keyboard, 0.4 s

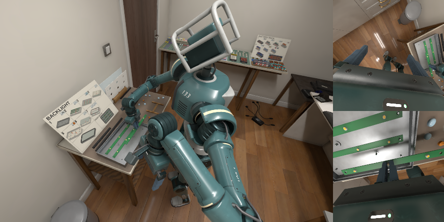R -163 810 677, 17 98 -6, 36 -1 93, 7. L -37 499 229, -20 97 -12, -50 0 86, 110. Base. Camera 884, 4 69 72, 100 -5 0

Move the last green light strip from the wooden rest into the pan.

R> a13 f11 s75 i3 e1 j8
